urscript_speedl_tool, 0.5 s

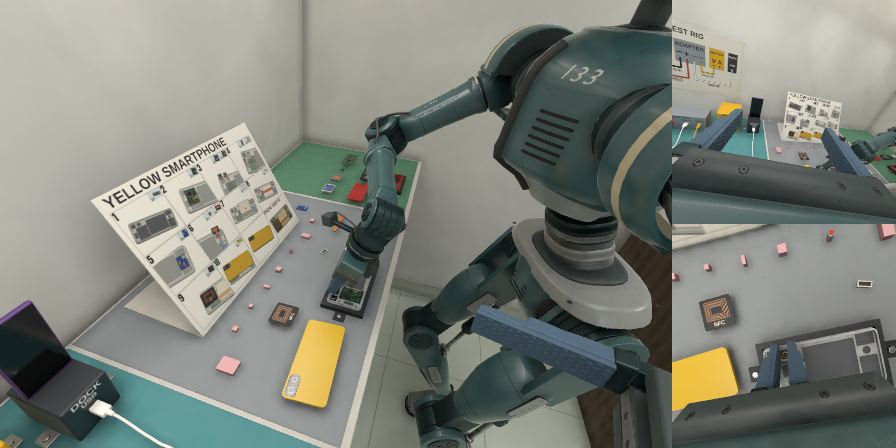R 27 512 500, -36 93 11, 30 0 95, 11. L 82 177 89, -84 7 54, 54 -5 84, 110. Base. Camera 546, 3 58 82, 100 -6 0

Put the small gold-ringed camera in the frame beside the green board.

speedl(in_tool([-0.001, 0.000, 0.003, 0.00, 0.00, 0.00]), a=5) # right
rq_move(195) # right
speedl(in_tool([0.000, 0.000, 0.000, 0.00, 0.00, 0.00]), a=5) # left
rq_move(0) # left
set_base([0.000, 0.000, 0.000])
